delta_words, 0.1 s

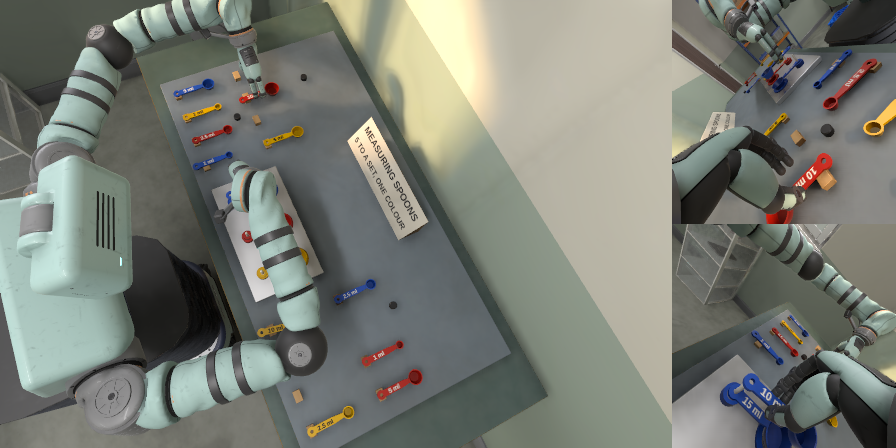R -150 807 333, 0 100 0, -42 0 91, 9, tips 12 27 104, 17 48 106, 3 49 105. L -150 844 627, 0 100 0, -47 0 88, 25, tips 13 -20 105, 18 -58 105, 3 -58 105. Base. Camera 898, 7 95 29, 100 -8 0

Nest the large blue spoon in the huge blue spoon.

R down 1 tipaway 0 close 9t502515495i500490497m500496499 L down 2 open 1t499499500i500500500m500500500 B500500500
